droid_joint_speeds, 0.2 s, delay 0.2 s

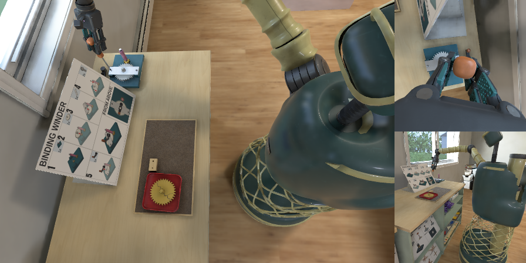R joints 136 39 31 73 -34 -68 -56, 888 -402 950, 16 29 -94, 89 -45 1, 31. Torso joints 405. Base. Camera 395 270 1668, 8 -37 -93, -100 -2 -8

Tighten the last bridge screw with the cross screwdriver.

[0.02, 0.01, -0.01, 0.04, -0.01, 0.05, 0.05, 0.80, 0.000, 0.000, 0.000, 0.00]
